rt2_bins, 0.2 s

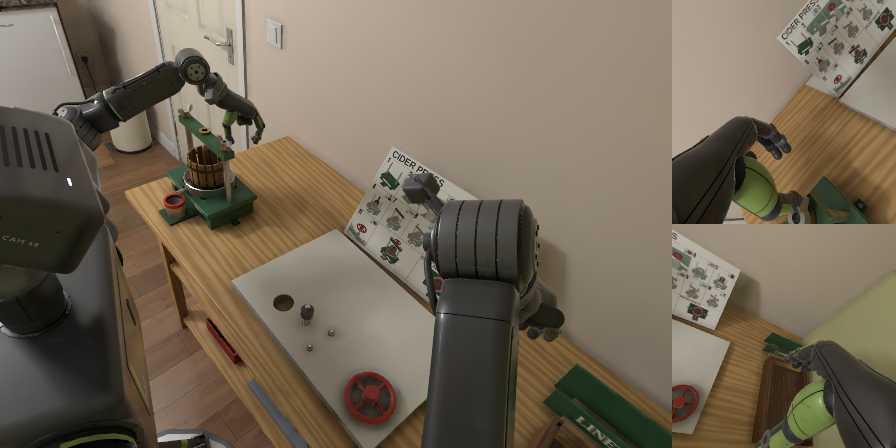R 488 -218 463, 0 0 -100, 100 0 0, 96, tips 15 -12 123, 21 106 124, 4 106 125, -13 107 122, -28 104 102. L 412 559 278, 0 1 -100, -100 2 0, 46, tips 10 -17 124, 24 -77 125, 6 -77 125, -10 -40 66, -22 -39 59. Base. Camera 172 -366 856, 39 63 -67, 90 -43 12

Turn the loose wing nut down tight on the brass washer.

0 128 127 128 128 128 128 0 128 128 128 128 128 128 128 128 128 128 128 128 128 128 128 107 126 129 128 128 146 137 129 127 128 128 128 128 128 128 128 128 128 128 128 128 128 128 128 128
